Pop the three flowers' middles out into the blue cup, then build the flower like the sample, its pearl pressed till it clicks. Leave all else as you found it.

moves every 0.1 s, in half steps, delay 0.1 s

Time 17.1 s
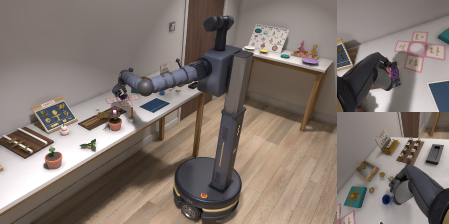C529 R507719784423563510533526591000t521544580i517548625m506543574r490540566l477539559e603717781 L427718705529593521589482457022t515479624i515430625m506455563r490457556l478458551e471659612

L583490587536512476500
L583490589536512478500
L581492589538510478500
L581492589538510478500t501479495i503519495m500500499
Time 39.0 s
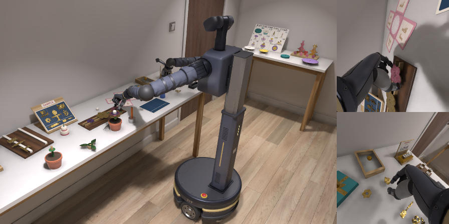C529 R491722797468595501508502600005t515533624i516561626m506544575r490540566l479539559e577682805 L413739696448583480538502408035t515490625i515424625m506456570r490460562l479461556e472668614

Lt501477497m500500497r500500497l500500498
Rt514504500i499513501m500500502r500500501
Rt537521492i500540498m498512532r499500517l500499506 Lm500500497r500499497l500499498
Rt547539477i504564485m497555551r496527548l496508530
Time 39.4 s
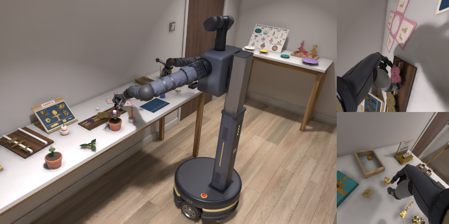C529 R491722797468595501508502600006t518533624i515564626m506544575r490540566l479539559e577682805 L413739696448583480538502408035t515490625i515424625m506456567r490460559l479460554e472668614

Rt535551462i510563472m497599527r493578546l487542544 Lm500500497l500499498
Rt504553457i508537478m500595492r493597514l479576522
Rt493534471i507515488r496574483l485572494 Lm500499498r499499499l500499499
Ri503506495m501511492r500523488l495536486
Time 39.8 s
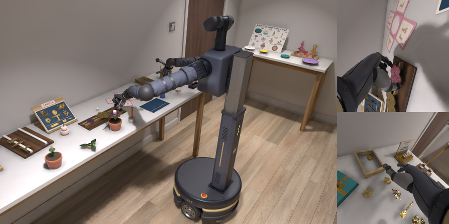C529 R491722797468595501508502600033t569587586i523636604m503636617r483611619l464580606e577682805 L413739696448583480538502408035t515490625i515424625m506456563r490459557l478459551e472668614

Rt498499502i499493507m500493506r501503497l500511492
Rt496487510i492463524m500453521r501479512l500496503 Lr500498500
Rt489473513i491430527m501411501r504431509l505465514
Rt478461508i495423514m502412467r506409475l514429499
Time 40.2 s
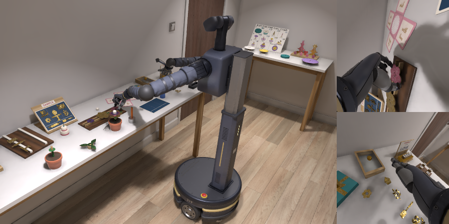C529 R491722797468595501508502600018t558598579i522628612m504634618r483632609l460617591e577682805 L413739696448583480538502408035t515490625i515424625m506455562r490458556l478458551e472668614

Rt468456496i499449501m502446453r505432450l516432469
Ri500479497m501484470r503474455l508461457
Rt486482495i500495499l505490474
Rm500499494r500500494l503499493
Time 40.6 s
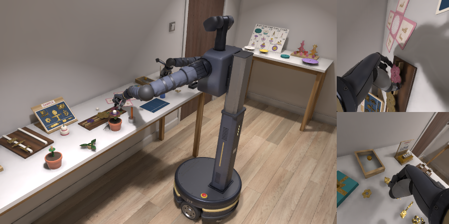C529 R491722797468595501508502600000t527551583i517554626m506544581r490540572l475539570e577682805 L413739696448583480538502408035t515490625i515424625m506455562r490457556l478458551e472668614

R502500498t498497499i501496499m501500495l501500496 L500496500
R508498490498504506500i501495498 L502482502
R516498476496508516500 L506462504502500498500
R530496460494514526500 L520440514510498484500
